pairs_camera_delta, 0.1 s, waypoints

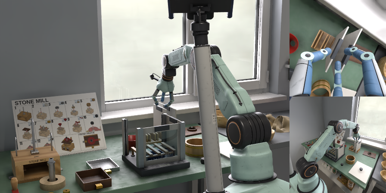R 90 31 2122, -15 81 57, 92 -10 39, 38, tips 0 -27 147, 23 14 146, -23 14 146. Base. Camera 665, -2 -98 -20

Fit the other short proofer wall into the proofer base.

position x=-3 y=+25 z=+17 rotation rx=+0.5 ry=-0.3 rz=+0.2 grip=-1 thumb thumb_x=+0 thumb_y=+0 thumb_z=+0 index index_x=+0 index_y=+0 index_z=+1 middle middle_x=+0 middle_y=+0 middle_z=+0 | base forward=+0 left=-1 turn_left=+0.0
